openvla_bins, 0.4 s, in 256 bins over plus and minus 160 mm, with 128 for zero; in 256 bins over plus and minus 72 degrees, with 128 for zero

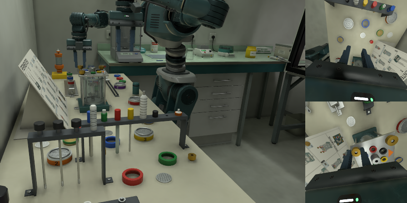R -345 -175 1242, -5 95 32, 97 -3 22, 25. L -96 -189 912, -5 95 31, -96 4 -27, 34. Base. Camera 449, 5 -95 -32

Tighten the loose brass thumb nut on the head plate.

128 128 128 128 129 128 94 128 128 128 128 128 128 78 128 128 128
